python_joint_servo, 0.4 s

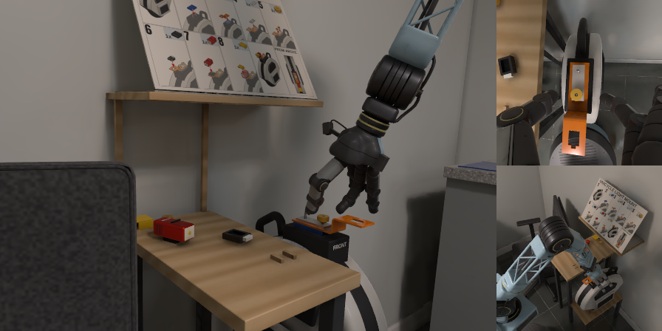R joints 38 33 20 127 49 0 32, 644 -175 861, 40 3 -92, -23 -96 -13, 74, tips 0 -50 176, 30 125 157, 0 48 178, -30 122 159. Torso joints 487. Base. Camera 308 559 1059, 60 -79 -15, -79 -61 3
arm.servo_j([0.669, 0.584, 0.349, 2.216, 0.859, -0.001, 0.561])
arm.gripper.move(0.074)
arm.move_thumb(0.000, -0.050, 0.176)
arm.move_index(0.030, 0.125, 0.157)
arm.move_middle(0.000, 0.048, 0.178)
arm.move_ring(-0.030, 0.122, 0.159)
torso.move(0.487)
base.move(0.000, 0.000, 0.000)

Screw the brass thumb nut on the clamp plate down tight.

arm.servo_j([0.365, 0.558, 0.012, 2.165, 0.831, 0.169, 0.669])
arm.move_thumb(0.000, -0.050, 0.175)
arm.move_index(0.030, 0.124, 0.157)
arm.move_middle(0.000, 0.048, 0.179)
arm.move_ring(-0.030, 0.125, 0.156)
